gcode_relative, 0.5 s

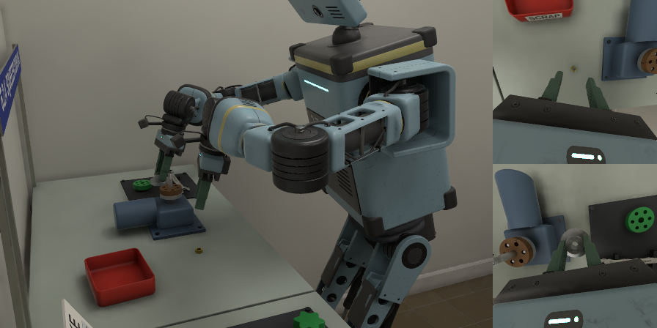R 524 -187 106, 30 8 -95, 25 -97 0, 31. L 449 114 142, 25 -6 -97, -10 -99 4, 45. Base. Camera 575 1161 570, -21 -93 -31, -98 22 0

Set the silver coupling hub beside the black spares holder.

T1 G91 G1 X0.9 Y-4.2 Z-59.8 A0.0 B0.0 C0.0 S0.0
T2 G91 G1 X-2.1 Y2.2 Z33.5 A0.9 B-5.6 C-14.6 S45.3
